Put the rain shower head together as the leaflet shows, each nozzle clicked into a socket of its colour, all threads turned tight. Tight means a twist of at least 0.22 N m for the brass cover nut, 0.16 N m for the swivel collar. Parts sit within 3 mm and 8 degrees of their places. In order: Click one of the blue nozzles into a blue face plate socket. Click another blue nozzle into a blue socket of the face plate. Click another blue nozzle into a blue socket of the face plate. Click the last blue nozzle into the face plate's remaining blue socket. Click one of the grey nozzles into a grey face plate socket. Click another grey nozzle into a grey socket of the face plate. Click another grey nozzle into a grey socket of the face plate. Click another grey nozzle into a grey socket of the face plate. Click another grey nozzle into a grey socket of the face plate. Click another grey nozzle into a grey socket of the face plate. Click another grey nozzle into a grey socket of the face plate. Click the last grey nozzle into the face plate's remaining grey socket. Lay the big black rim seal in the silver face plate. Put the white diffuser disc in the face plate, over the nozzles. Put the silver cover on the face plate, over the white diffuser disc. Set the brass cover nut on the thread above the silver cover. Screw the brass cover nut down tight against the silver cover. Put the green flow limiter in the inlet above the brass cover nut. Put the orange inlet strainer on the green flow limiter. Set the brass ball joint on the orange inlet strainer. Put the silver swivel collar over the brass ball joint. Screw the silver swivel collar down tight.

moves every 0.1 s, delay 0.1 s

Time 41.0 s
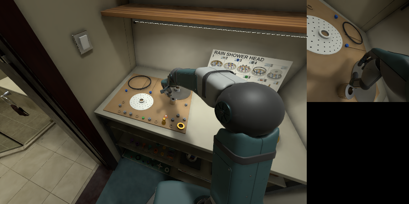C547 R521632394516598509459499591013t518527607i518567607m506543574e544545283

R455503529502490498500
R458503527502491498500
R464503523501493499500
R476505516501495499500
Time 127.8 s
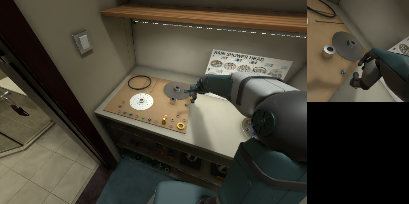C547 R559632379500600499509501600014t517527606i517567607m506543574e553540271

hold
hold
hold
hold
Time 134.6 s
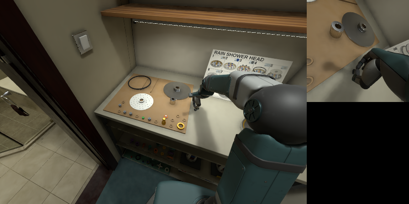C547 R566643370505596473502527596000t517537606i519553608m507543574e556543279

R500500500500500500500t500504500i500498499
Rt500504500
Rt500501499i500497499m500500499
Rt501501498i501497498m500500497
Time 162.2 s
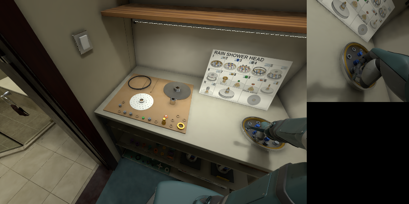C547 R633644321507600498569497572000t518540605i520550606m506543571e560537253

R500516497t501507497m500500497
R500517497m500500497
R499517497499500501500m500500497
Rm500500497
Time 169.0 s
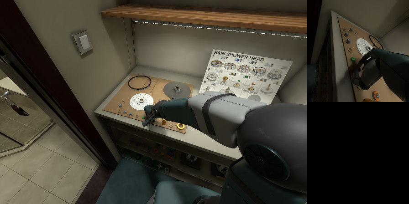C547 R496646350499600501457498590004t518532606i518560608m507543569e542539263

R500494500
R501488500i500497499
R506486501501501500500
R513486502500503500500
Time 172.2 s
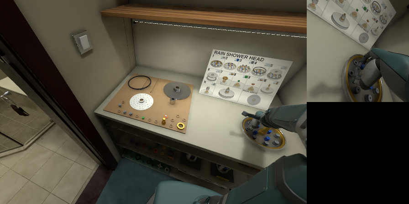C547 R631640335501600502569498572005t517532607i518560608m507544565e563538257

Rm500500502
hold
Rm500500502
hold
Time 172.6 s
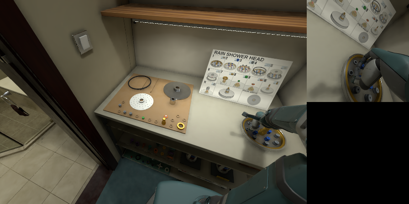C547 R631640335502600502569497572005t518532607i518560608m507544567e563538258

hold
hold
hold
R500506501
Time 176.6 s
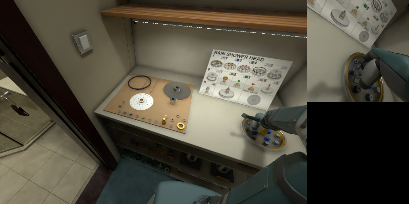C547 R632641334502600502569497572000t518536607i519552608m507544574e564538258

R499504499t500504500
R499506499t500505500
R500506499t500505499
R500508499t501502498i501497498
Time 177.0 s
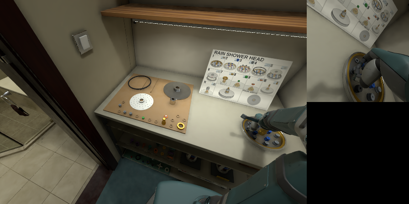C547 R631643334502600502569497572000t517540607i519552608m507544574e564538259

R500512499t501504497i501494497m500500497
R500515498t501506496i501492496
R500518498499500501500m500500497
R499519498i500494498m500500497
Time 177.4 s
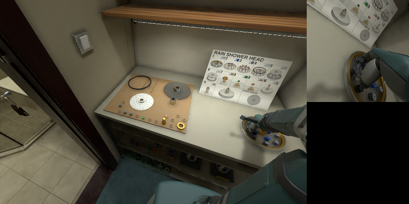C547 R632645334503600503570496572000t518540604i523549605m507544571e566539261

Rm500500497
R499515498
Rt502506499m500500497
Rm500500497
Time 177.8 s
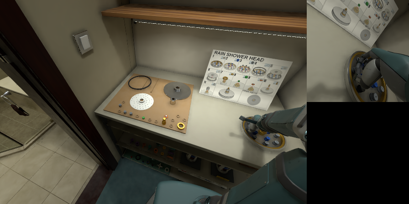C547 R632645335503600503569496572000t516540603i521549605m507544568e566539261

R501510497t502504500i499496500m500500498
R501502498t502497502i499503502m500500503
R492495499499498501500t501490503i498513503m500500506
R477488502499495500500t501488503i498517502m500500506
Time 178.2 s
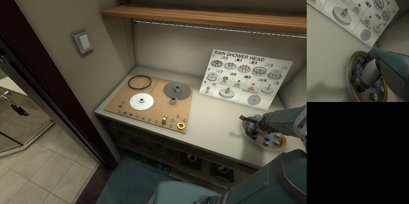C547 R631645334502600502569497572000t517538605i520551606m507544567e565539259

R462485506500492500500t500490502i497515501m500500506
R452489509500489500500t500495500i498507500
R447494510500487500500
R445495511500487501500
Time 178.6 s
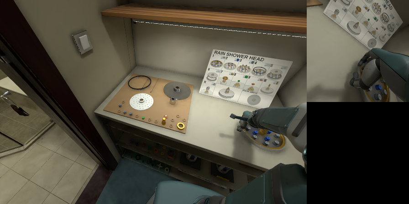C547 R614640336502600502559497581013t517527607i517567608m507544574e557537253

R443495512500487501500
R443496512500486501500
R443496512500485501500
R442495512500485501500
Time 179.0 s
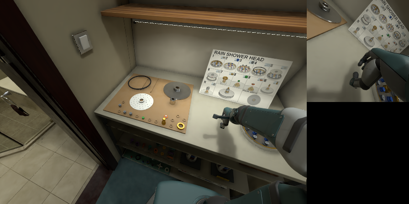C547 R591638340502600502541498591014t517527606i517567608m507544575e552536246

R442496512500484501500
R441495512500484501500
R441495511500484501500
R441495511500484501500
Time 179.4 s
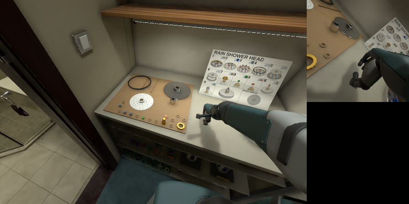C547 R568636345501600502519498598014t517527606i517567608m507544575e550536242

R441496511500484501500
R440496511500485501500
R440495511500485501500
R441495510500485501500
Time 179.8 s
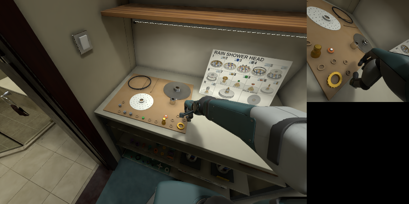C547 R544634349501600502496498600014t517527606i517567608m507544575e551536244

R440496510500486501500
R440497510500486501500
R441498510500487501500
R441498509500487501500
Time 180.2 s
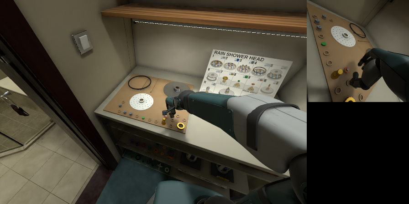C547 R521633353500600501475499597014t517527606i517567608m507544575e550536250

R441499509500488501500
R441500509500489501500
R441501509500489501500
R441502509501490501500
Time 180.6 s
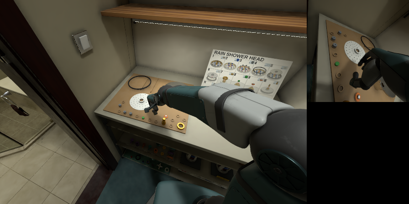C547 R497633358500600501459499591014t517527606i517567608m507544575e545538260

R444503508501491501500
R449503507500492501500
R460503505500494501500
R474505503500496501500
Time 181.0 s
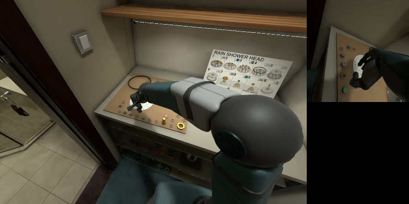C547 R474634361500600501447499585014t517527606i517567608m507544575e535542271

R487505501
R494503500
hold
hold
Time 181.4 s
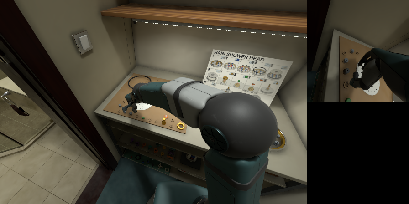C547 R470635362499600501446499584014t517527606i517567608m507544575e533543273

hold
hold
hold
hold
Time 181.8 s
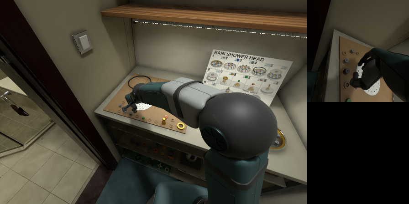C547 R470635362499600501446499584014t517527606i517567608m507544575e533543273

hold
hold
R498505498500499500500
R495512496501498500500
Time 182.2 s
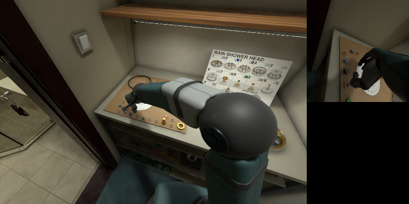C547 R470636361499600501445499584014t517527606i517567608m507544575e532543273

R493518495501498500500
R494520496500498500500
R496518497
R499514499
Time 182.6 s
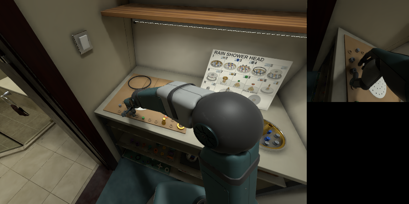C547 R468643360499600502443498582014t517527606i517567608m507544575e530544275

R500507500
hold
hold
hold
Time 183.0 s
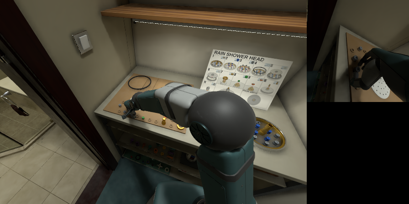C547 R468646360499600502443498582014t517527606i517567608m507544575e529545277

Rt500505500i500495500
hold
Ri500495500
Ri500495500
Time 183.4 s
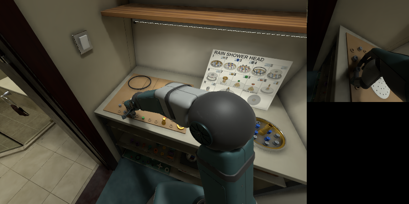C547 R468646360499600502443498582008t517531606i518563608m507544575e529545277

Rt500501500i501495500
Rt500498500i500497500
Rt500499499i500499499m500500499
Rt500502498i500498498m500500497
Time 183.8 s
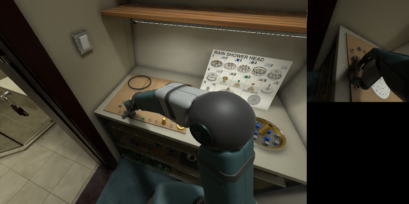C547 R467646360499600502443498582006t517530607i518560608m507544575e529545277

hold
Rt501504499i501497499m500500497
Rm500500497
Rm500500497
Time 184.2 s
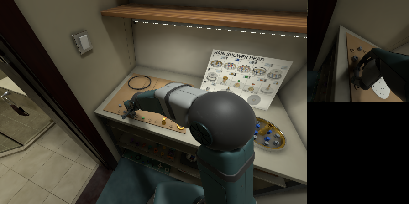C547 R468646360499600502443498582004t518532606i519560608m507544571e529545277

Ri500496499m500500497
R500496500m500500497
R500490500
R504488500t499502499m500500497
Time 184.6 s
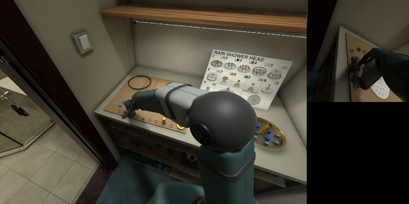C547 R468644360499600502443498582004t519533606i518559608m507544567e530545276

R510490500500502500500
R522494500500504500500
R537496501500506500500
R548498501500509500500
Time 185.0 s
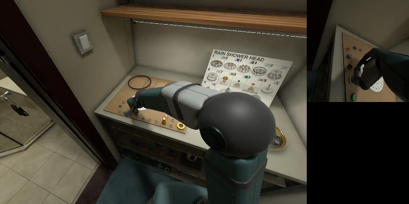C547 R474641360499600502446498584004t518533606i518559608m507544565e533543274

R552498501500510500500
R554498501500510500500
R555498501500511500500
R556498502500511500500
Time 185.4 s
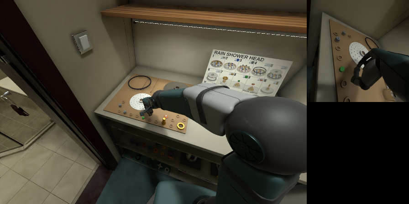C547 R496640360499600502460498591004t518533606i518559608m507544565e540540268

R556498502500511499500
R557498502500512499500
R557498501500513500500
R557498501500513499500
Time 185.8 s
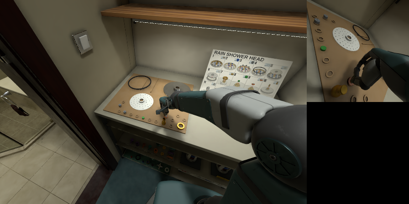C547 R519640360499600502477497597004t518533606i518559608m507544565e546538262

R557499500500513499500
R557499500500513499500
R557498498500513499500
R557498497500513499500
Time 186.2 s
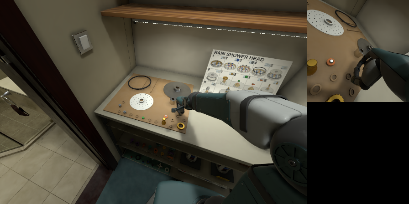C547 R542639360500600503496497600004t518533606i518559608m507544565e550537258

R557498496500513499500
R557499495499514499500
R558499493499514500500
R558499492500514499500
